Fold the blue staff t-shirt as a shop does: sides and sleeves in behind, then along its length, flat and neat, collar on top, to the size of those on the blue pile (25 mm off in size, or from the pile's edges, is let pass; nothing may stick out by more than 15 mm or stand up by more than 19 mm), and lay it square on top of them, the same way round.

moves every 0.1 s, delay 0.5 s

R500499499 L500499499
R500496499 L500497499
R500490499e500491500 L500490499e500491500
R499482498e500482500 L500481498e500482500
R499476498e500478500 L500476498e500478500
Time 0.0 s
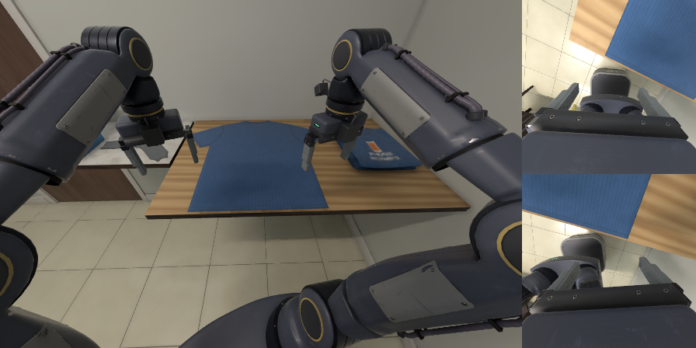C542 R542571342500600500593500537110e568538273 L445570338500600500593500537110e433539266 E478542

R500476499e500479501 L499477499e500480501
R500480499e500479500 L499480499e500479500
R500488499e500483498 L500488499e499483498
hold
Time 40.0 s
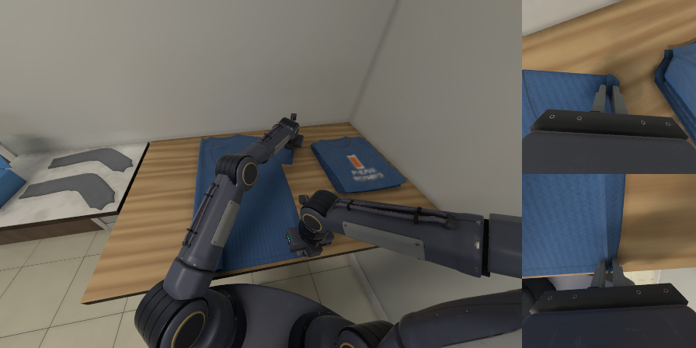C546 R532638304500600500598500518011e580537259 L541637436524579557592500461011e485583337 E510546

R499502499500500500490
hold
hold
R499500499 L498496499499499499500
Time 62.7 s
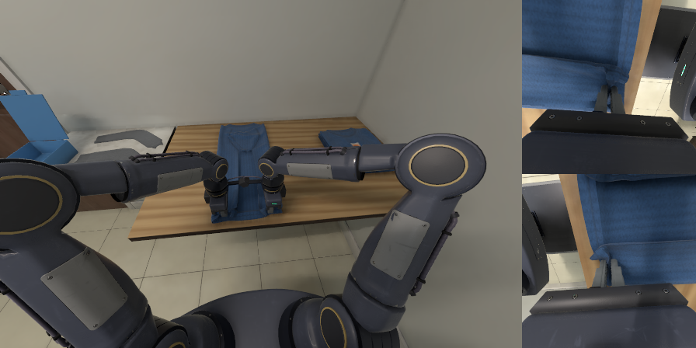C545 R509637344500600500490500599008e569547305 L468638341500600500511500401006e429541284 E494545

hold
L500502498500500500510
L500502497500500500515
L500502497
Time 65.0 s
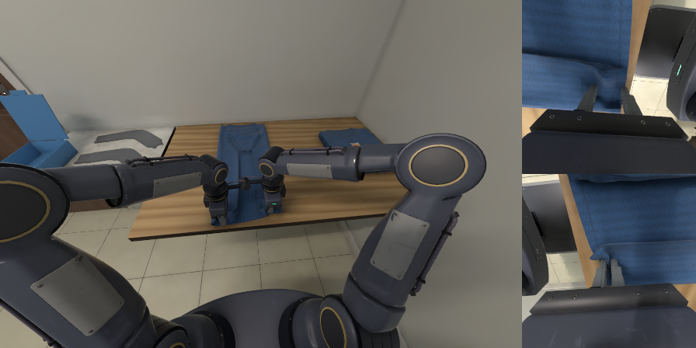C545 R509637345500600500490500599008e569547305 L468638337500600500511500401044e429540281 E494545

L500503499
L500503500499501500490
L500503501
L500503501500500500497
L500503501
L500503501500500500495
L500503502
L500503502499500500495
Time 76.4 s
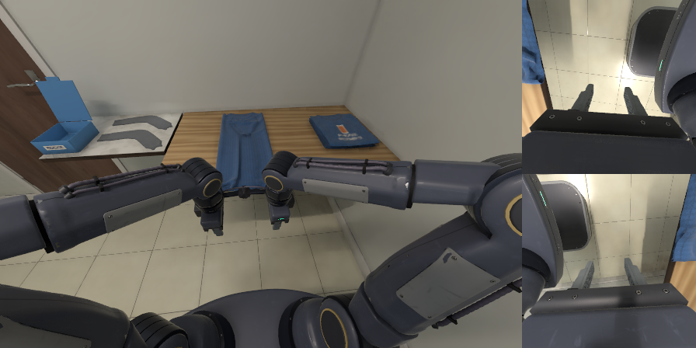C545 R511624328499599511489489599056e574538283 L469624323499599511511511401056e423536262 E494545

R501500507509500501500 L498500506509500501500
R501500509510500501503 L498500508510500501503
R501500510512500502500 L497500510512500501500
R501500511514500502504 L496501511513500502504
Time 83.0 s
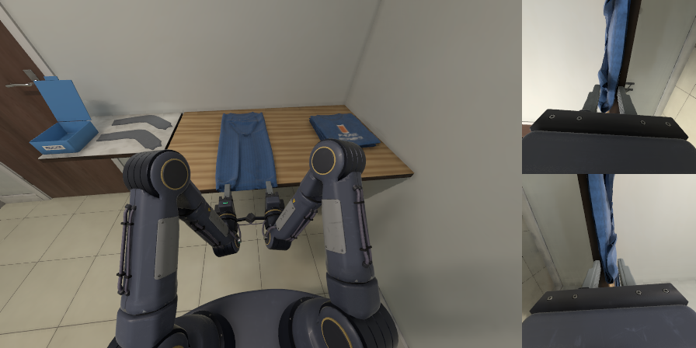C545 R508638375490504599500400504032e543564327 L467638371489503599501600497032e450561315 E494545

L500499499500500500490
hold
hold
R500499499500500500492 L500499499500500500493
R500499499500500500492 L500499499500500500493
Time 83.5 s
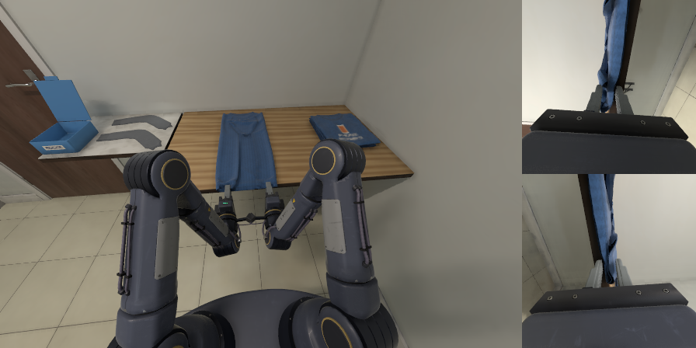C545 R508638375490504599500400504024e543564327 L467638371489503599501600497024e450562315 E494545

R500499499500500500495 L500499499500500500495
hold
hold
hold
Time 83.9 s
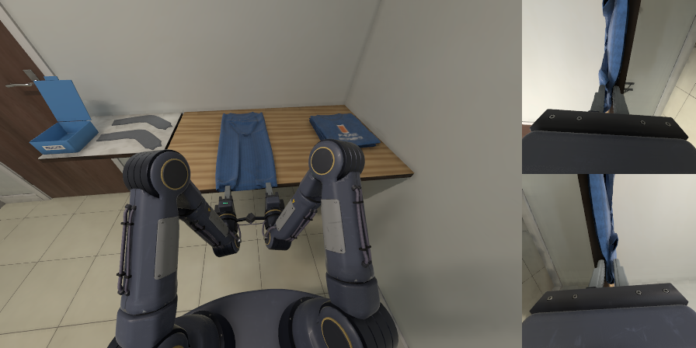C545 R508638375490503599500400503009e542564327 L467638371489503599501600497007e450561315 E494545

hold
hold
hold
hold
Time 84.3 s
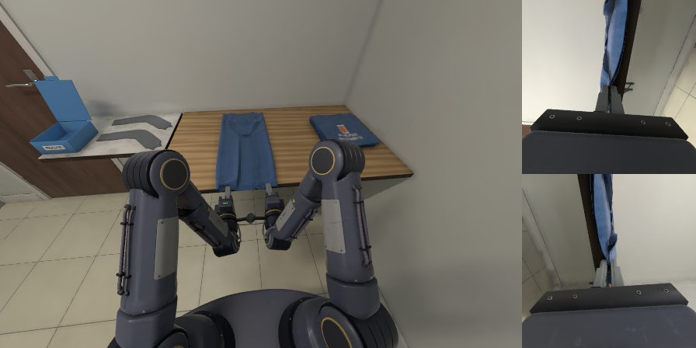C545 R508638375490503599500400503006e542564327 L467638371489503599501600497003e450561315 E494545

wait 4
R500497497499500500500 L500497497499500500500
R501495495497500499500 L500495496497500500500
R501493494496500499500 L500493495496500500500
R501492495496500500500 L500493494496500500500
R501492494495500500500 L500491493496500499500
R501491493495500499500 L500491493495500499500
R501490493495500499500 L501490493495500500500
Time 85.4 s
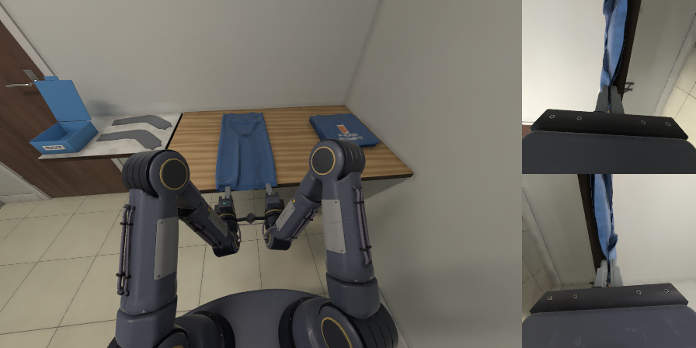C545 R508638374490504599500400504004e543563327 L467638370489504599501600496003e450561314 E494545

R501490492494500500500 L501490492494500500500
R501489491494500500500 L501489491494500499500
R501489490494500499500 L501488490494500499500
R500489490493500499500 L501489490493500499500
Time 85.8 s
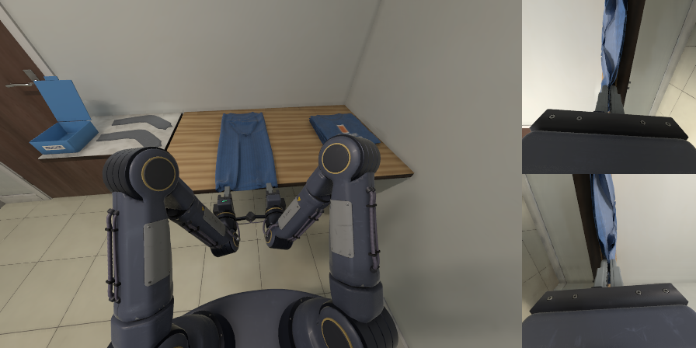C545 R509635372490511599499401510004e546557322 L467635368489510599501599490003e447555309 E494545

R501488490493500499500 L501488490493500499500
R501487489493500499500 L501487490493500499500
R502487489492500499500 L501487490492500499500
R501486489492500499500 L501487489492500499500
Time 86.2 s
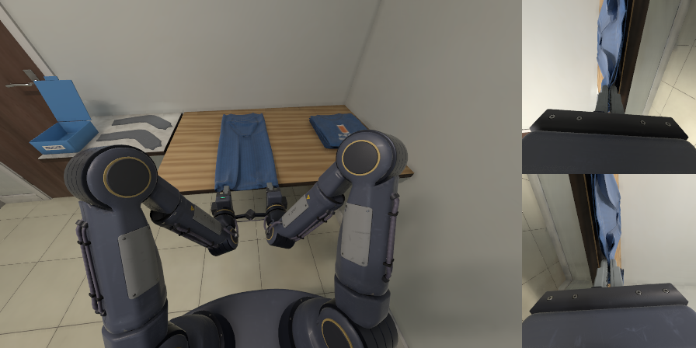C545 R509630369490519598498402519004e551550313 L467631365490519598502598481003e443548300 E494545

R501486489492500499500 L501486488492500499500
R501486488492500499500 L501486488492500500500
R501485487492500500500 L501485487492500499500
R502486487492500500500 L501486487492500499500
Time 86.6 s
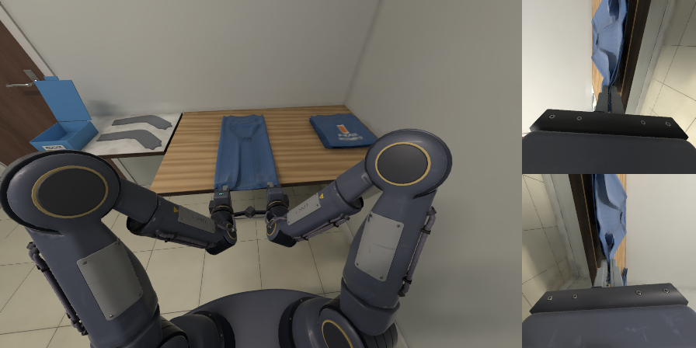C545 R510626365490529595497404529004e557543302 L468626361490529595503596471003e438541289 E494545

R502486487491500499500 L501486487491500499500
R502485487491500499500 L502485487491500499500
R501486487491500499500 L502485487491500499500
R501486487491500499500 L501486487492500499500
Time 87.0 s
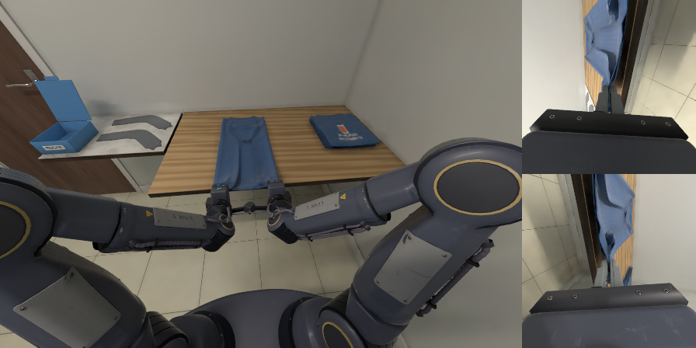C545 R510620361491540591495408540004e564538288 L468620356490540591504591460003e432537275 E494545

R501486486492500499500 L501487486492500499500
R502487486492500499500 L502487486492500499500
R502488486492500499500 L502487486491500499500
R502488486492500499500 L501487487492500500500
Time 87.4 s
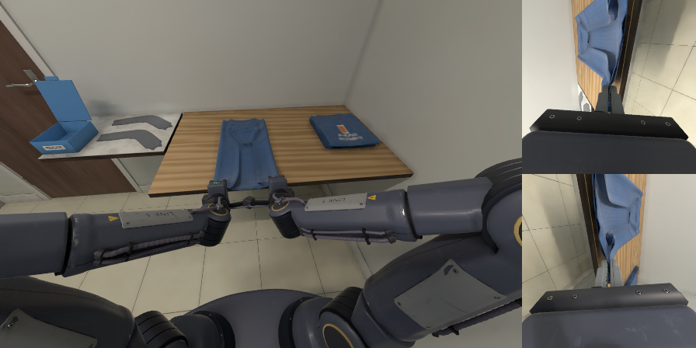C545 R511614355491551585495414551004e571536276 L469614351491552585505586449003e426535263 E494545

R501488487492500499500 L501488487492500500500
R501488487492500499500 L501489486492500499500
R501489487492500499500 L501489487493500499500
R501489487493500499500 L502489488493500499500
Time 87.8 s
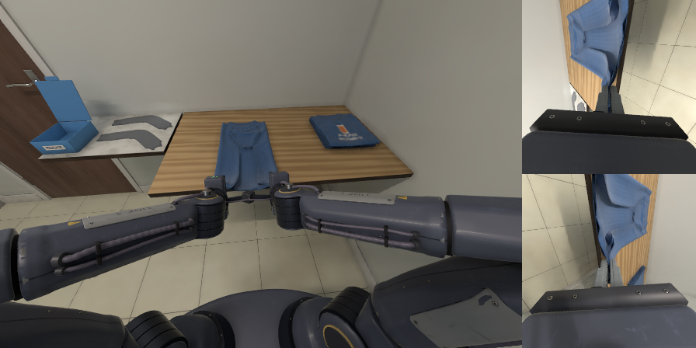C545 R511609351492560579494420560004e575536267 L469609346492560579506580440003e422536254 E494545

R501490488493500499500 L502490488493500499500
R502491489494500499500 L501491488494500500500
R502491489494500500500 L501491489494499500500
R501491490494501500500 L501491490494499499500
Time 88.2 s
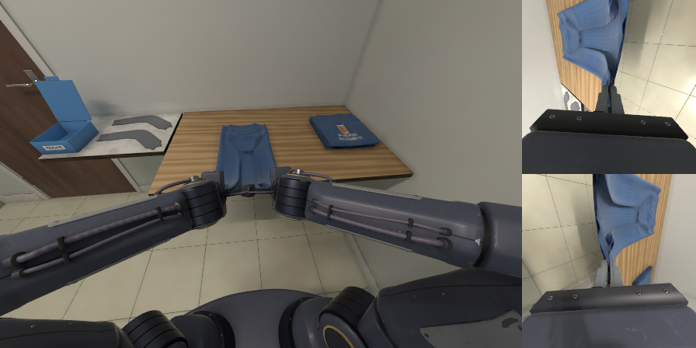C545 R512603344492571570493429570004e578537262 L470603340493571570507571430003e419537249 E494545

R501492490495501499500 L501492491495500499500
R500493491496500499500 L500493491495500500500
R501494491496500499500 L501493491495500500500
R501494492496500500500 L501494492496500499500
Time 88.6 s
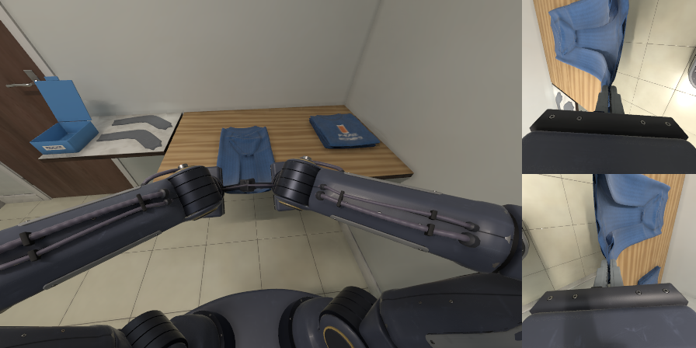C545 R512599339493577563491437577004e580538260 L471599335494577563508563423003e418537246 E494545

R501495494496500500500 L501495493497500500500
R501497496 L500497496498500500500
hold
R500499499
